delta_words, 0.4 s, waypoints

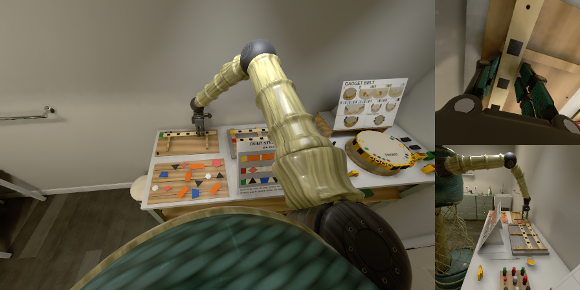R -117 784 782, 0 100 -1, 7 -1 -100, 40. Base. Head -27 50. Camera 818, 0 76 65, 100 0 0

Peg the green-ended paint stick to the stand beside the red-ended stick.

R down 4 ccw 1 close 19 E501500
